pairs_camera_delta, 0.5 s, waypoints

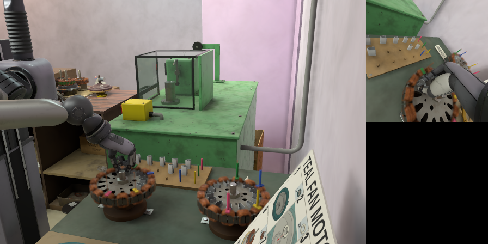R -158 123 829, -5 88 47, 100 1 10, 3, tips 12 27 105, 13 48 105, 5 37 60, -8 34 53. Base. Camera 449, -3 -95 -31

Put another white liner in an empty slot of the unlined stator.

position x=+5 y=-53 z=-10 rotation rx=+0.4 ry=+15.6 rz=+4.6 grip=+12 thumb thumb_x=+0 thumb_y=-7 thumb_z=+0 index index_x=-1 index_y=+10 index_z=+0 middle middle_x=+0 middle_y=-1 middle_z=+2 ring ring_x=+0 ring_y=+0 ring_z=+2 | base forward=+0 left=+0 turn_left=+0.0
